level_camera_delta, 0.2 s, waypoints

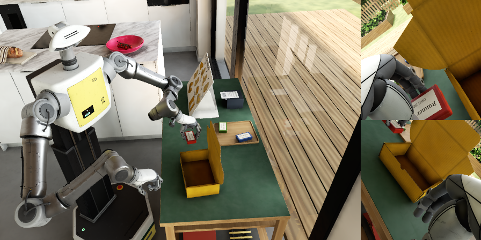R -183 979 784, 0 100 0, 86 0 52, 35, tips 14 25 134, 25 76 136, 6 76 135, -11 43 71. L 2 1023 1162, 1 100 0, -98 1 -22, 44, tips 14 -20 134, 26 -80 135, 8 -80 135, -11 -46 60. Base. Camera 1967, -3 61 79, 100 5 0

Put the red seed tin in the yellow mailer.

R500500500500500500501t500500500i500501500r500500499 L506499448501502501485t502467491i498516497m499517495r500500500 B500500500
